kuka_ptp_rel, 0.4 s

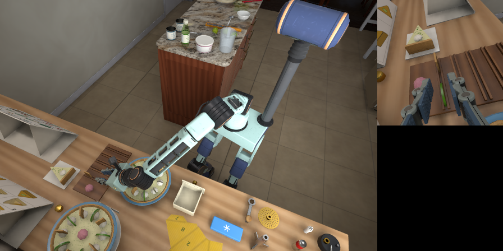R joints -7 51 -26 75 137 -45 98, 682 -295 90, 19 -77 -61, -97 -24 0, 28. Torso joints 302. Base. Camera 806 234 979, -51 -35 -78, -60 80 3

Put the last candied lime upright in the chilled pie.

PTP_REL {A1 1.18, A2 1.29, A3 0.76, A4 -2.06, A5 0.84, A6 -0.60, A7 -0.49}
